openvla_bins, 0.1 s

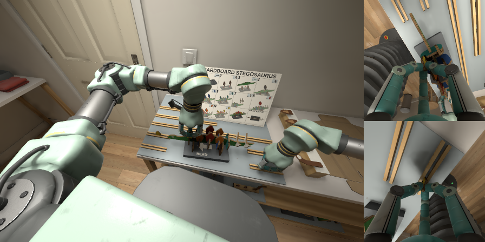R 364 199 537, 1 66 75, -23 73 -64, 2, tips 0 -11 146, 6 5 144, -6 5 144. L 34 51 508, 0 65 76, 12 -75 65, 1, tips 0 10 145, 5 -6 144, -5 -6 144. Base. Camera 584, 0 -66 -75

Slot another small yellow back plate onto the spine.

128 128 128 128 128 128 14 128 128 128 128 128 128 128 128 128 128 129 129 128 128 128 38 128 128 128 128 128 128 128 128 128 128 128 128
